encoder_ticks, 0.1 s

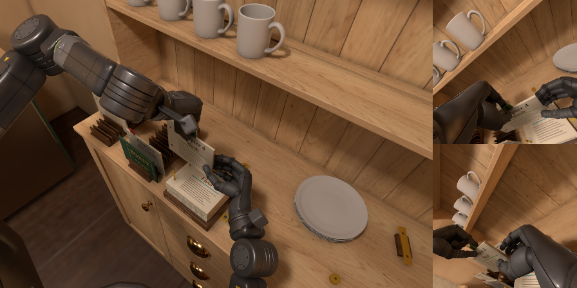R joints 30 29 -25 110 -93 38 -124, 476 -21 211, -15 99 3, 99 15 -4, 18, tips 15 30 124, 21 63 125, 4 64 125, -13 64 122, -28 66 110. L joints 113 23 -85 108 70 -102 94, 468 51 267, 9 3 -100, -97 -24 -9, 0, tips 15 -38 124, 16 -53 126, 7 -45 62, -10 -42 56, -22 -42 51. Torso joints 303. Base. Camera 219 -300 726, 45 47 -76, 75 -66 3
2395,2383,1764,3300,985,2485,638,18,15,30,124,21,63,125,4,64,125,-13,64,122,-28,66,110,3328,2312,1076,3275,2841,891,3114,0,15,-38,124,16,-53,126,7,-45,62,-10,-42,56,-22,-42,51,303,0,0,2048

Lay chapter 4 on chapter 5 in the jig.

2395,2380,1757,3305,965,2479,657,10,15,34,124,21,60,125,4,59,125,-13,59,122,-28,60,109,3327,2313,1075,3275,2839,892,3114,0,17,-52,119,18,-39,120,7,-45,63,-10,-42,56,-21,-42,51,303,0,0,2048
